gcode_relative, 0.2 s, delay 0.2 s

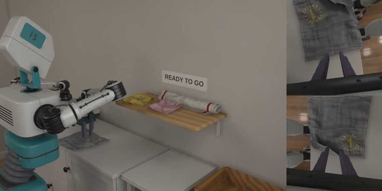R 382 20 116, 1 15 -99, 99 -10 -1, 34. L 391 222 116, -1 -16 -99, -100 4 0, 34. Base. Camera -529 -1360 839, 68 68 -29, 71 -71 -1

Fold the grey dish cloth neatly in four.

T1 G91 G1 X0.5 Y-0.2 Z0.0
T2 G91 G1 X0.4 Y-0.2 Z-0.8
